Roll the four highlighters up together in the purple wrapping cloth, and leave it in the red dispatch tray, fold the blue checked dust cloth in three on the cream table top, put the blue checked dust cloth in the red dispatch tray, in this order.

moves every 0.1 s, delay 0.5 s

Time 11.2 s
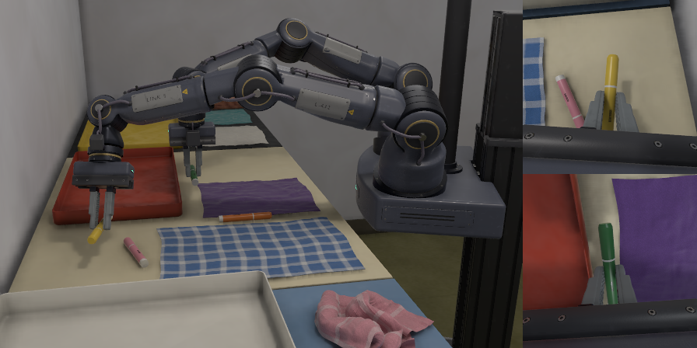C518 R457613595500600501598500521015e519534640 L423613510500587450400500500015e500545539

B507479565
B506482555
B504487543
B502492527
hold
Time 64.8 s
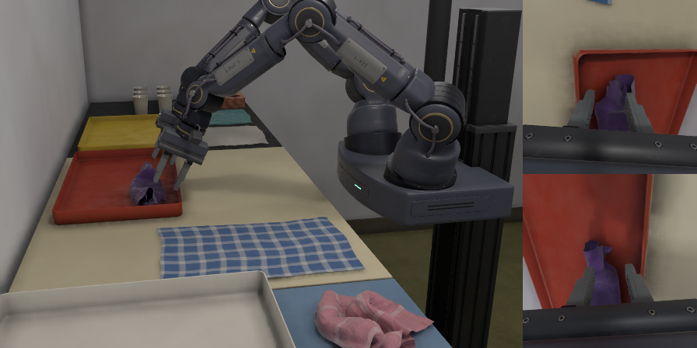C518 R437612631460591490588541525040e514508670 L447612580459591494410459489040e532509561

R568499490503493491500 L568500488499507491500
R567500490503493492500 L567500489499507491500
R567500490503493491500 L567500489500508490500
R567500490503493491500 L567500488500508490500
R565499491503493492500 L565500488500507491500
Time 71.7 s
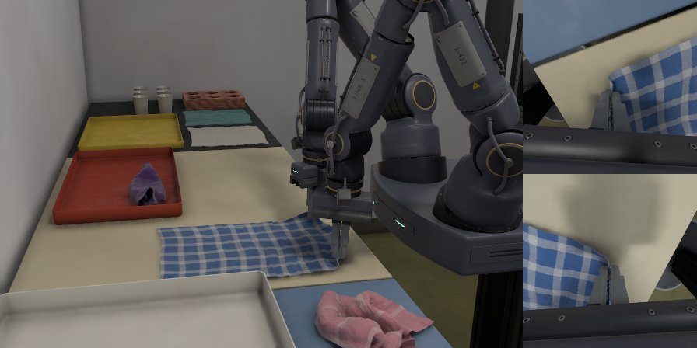C518 R530625557498600499584503554002e536498596 L538625509497600501403497523002e563495486

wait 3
R497493500500503498500 L498493500500498498500
R492486499501506496500 L493485499500496496500
R483478497502510493500 L485477496500491492500
R476474495503514490500 L477473495500485489500
R470478494504518487500 L470478495500481486500
R467489494505521486500 L467489495499480486500
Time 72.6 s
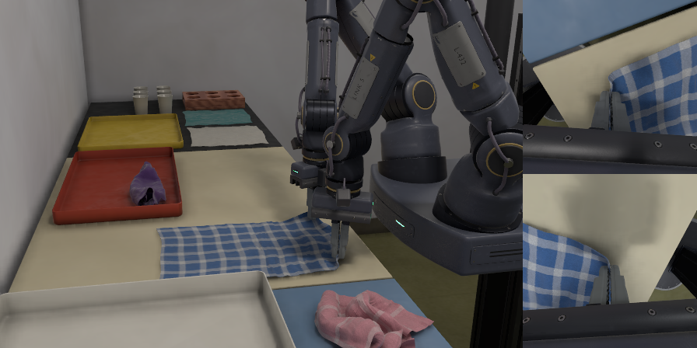C518 R530624557498600499585502553002e536498597 L538624509498600501402498522002e563495485

R465502493507522487500 L465502494498479486500
R464511493508522487500 L464511493497478485500
R464517493509522487500 L464517493496478485500
R464519493509522488500 L465519493494478486500
R468518494509518490500 L469518494494481487500
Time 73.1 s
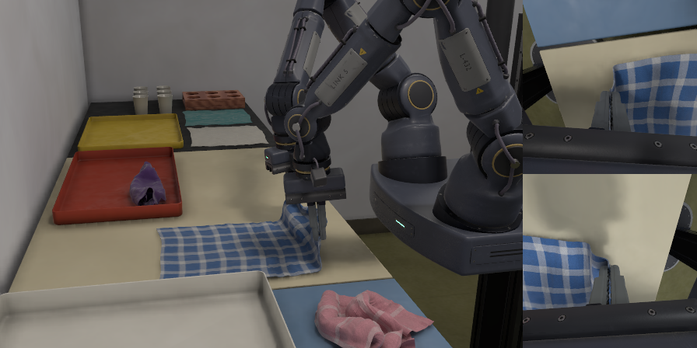C518 R516614554517598503594482528002e531502603 L525614506517598503402518496002e560498478

R473515495508515492517 L473515495495485489518
R482510497506510495500 L482510497496490493500
R490506498504506497500 L490506498497494496500
R496502499502503499500
L499501499500499500500
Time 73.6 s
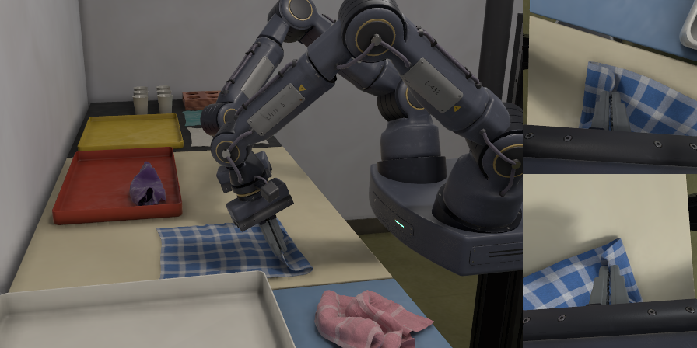C518 R498622550541591507591460487002e516521593 L507622503541591507419540458002e540518482

R501499500 L501499500
hold
hold
hold
R499495500499500503500 L499495500499500503500
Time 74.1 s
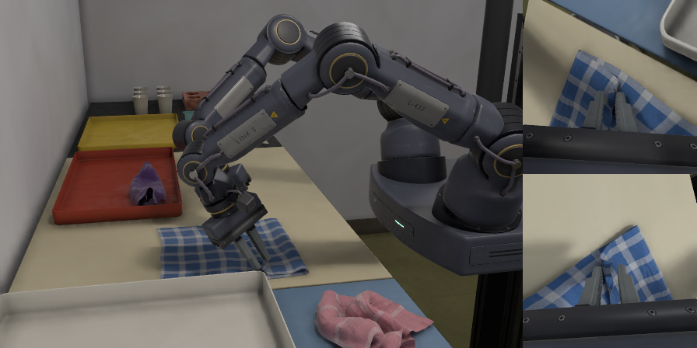C518 R492625549547588508586456475019e512529588 L501625501548588508427544449020e534526484

R497489500499500507500 L497489499499500507500
R490480499498500512500 L491481498498500512500
R481476498497500516536 L482477496498500516536
R466480498497500516500 L467480493498500516500
R452486497498500514500 L454486490498500515500
R443494497498500512500 L445494488498500513500
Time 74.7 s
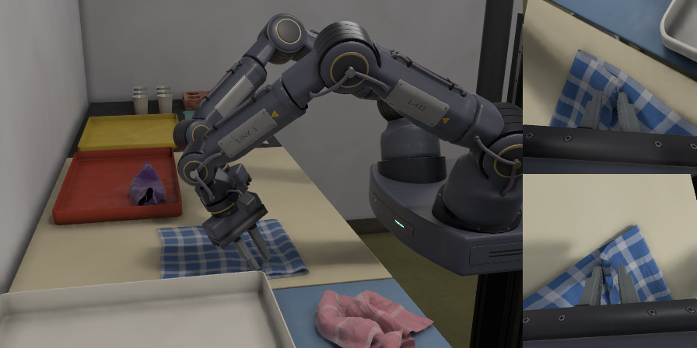C518 R492624549545589507587458475019e513526589 L500624501545589507426542448020e536523484

R440499497498500511500 L442499487498500512500
R441505497498500511500 L444505488499499511500
R448510497498500510500 L451510489499499510500
R460511498498500509500 L462512491499500508500
R476510499499500506500 L477510495499500506500
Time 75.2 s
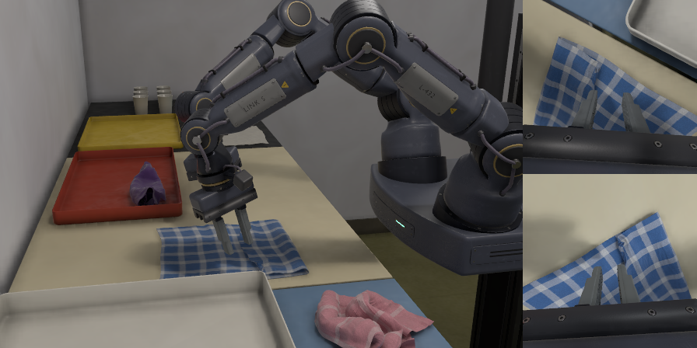C518 R475615548521598503595480476029e516522589 L485615498521598504417520447047e538519484

R489505500 L490505498
hold
hold
hold
R501500500
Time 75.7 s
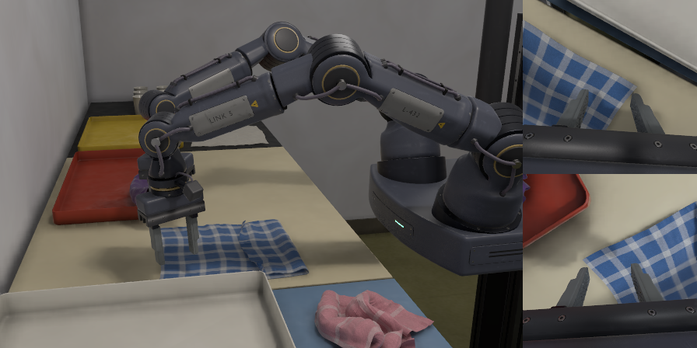C518 R449619546504600500597496477055e510535584 L459619492505600502416505446056e531534486

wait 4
R503505499 L501505501
R504512498 L500512502
R504519498499500500500 L500519502
R503520499 L500520502
R502515499 L501515501
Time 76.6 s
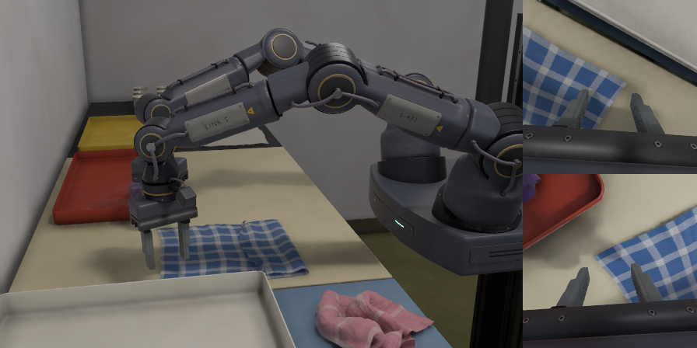C518 R447620546503600500597497477055e510536584 L458620492503600502416503446056e530534486

R502508500 L501509501500501501500
R501503500
R502502500500500500460 L502501501500500500460
R507502499500500500460 L507501504500500499460
R513502497500500500460 L512501507501500499460
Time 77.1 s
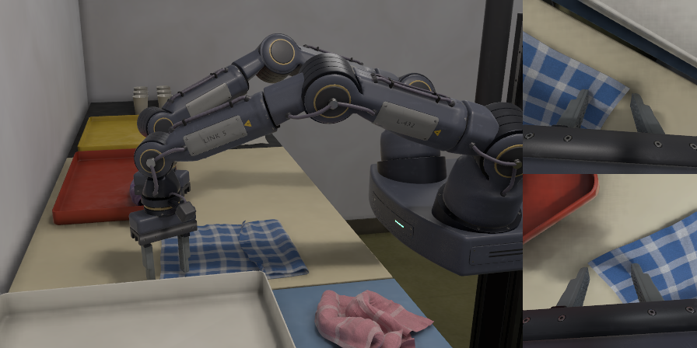C518 R448629545503600499597497477055e509539583 L457629493503600502416503446056e528539487

R518501496 L516501510
R518501497500500499460 L516501510501500500460
R512501498500500499464 L511501507500500500490
L505501503500500500490
L501501500500500499493
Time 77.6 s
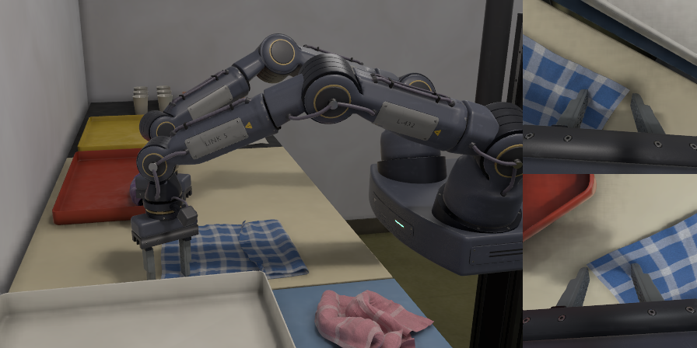C518 R450629544502600499597498477050e509537583 L459629493502600501416502446053e529537487

R501500500 L501500500500500499490
R501498500 L501498500500500500490
R501495500 L501495500500500501494
R501490500 L501490499
R502486500 L501487500
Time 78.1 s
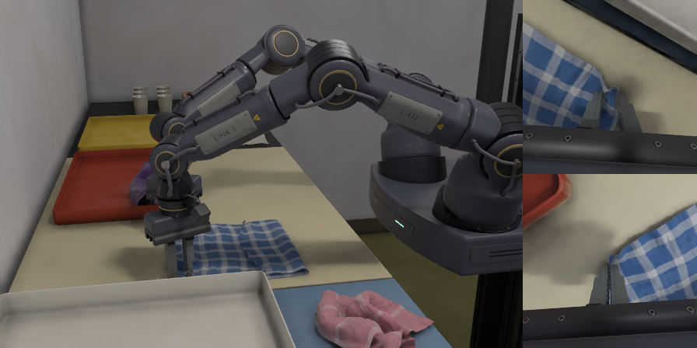C518 R454629543502600499597497477002e510534584 L463629496502600502416503446026e531534487

R502490500 L502491501500500500484
L501495501
hold
hold
hold
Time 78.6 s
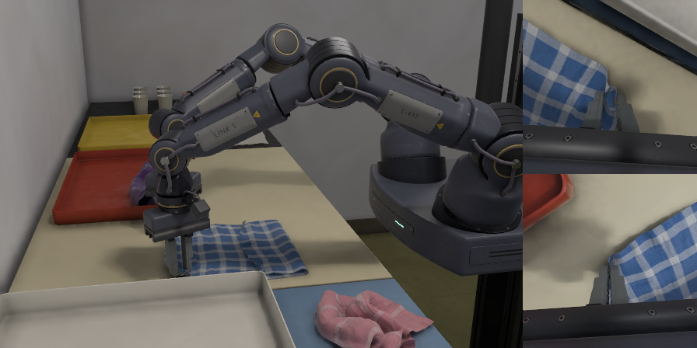C518 R454626543503600499597497477002e511532584 L463626496502600502416503446007e531532487

hold
R504493501500498502500 L505494500499502502500
R509485501500496504500 L510486501499504504500
R518476502500492508500 L518476503498508507500
R527472504500488510500 L526472503497512509500
R534475505501484511500 L534475504496515510500
R538482505501482512500 L539483505495518510500
